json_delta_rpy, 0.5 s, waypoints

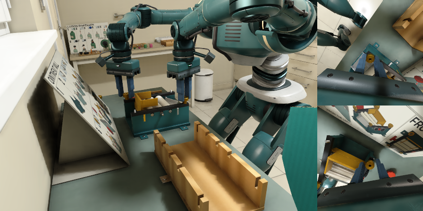R 495 -28 105, 0 0 -100, 68 -73 0, 34. L 322 93 107, 0 0 -100, 89 45 0, 23. Base. Camera 614 769 384, -26 -88 -38, -95 31 -6

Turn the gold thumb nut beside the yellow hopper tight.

{"right": {"position": {"x": 0.0, "y": -0.1, "z": 0.1}, "rotation": {"roll": 0.0, "pitch": 0.0, "yaw": -0.5}, "grip": 0.00}, "left": {"position": {"x": 0.0, "y": 0.1, "z": 0.0}, "rotation": {"roll": 0.0, "pitch": 0.0, "yaw": 0.1}, "grip": 0.30}, "base": {"forward": -0.1, "left": 0.0, "turn_left": 0.0}}
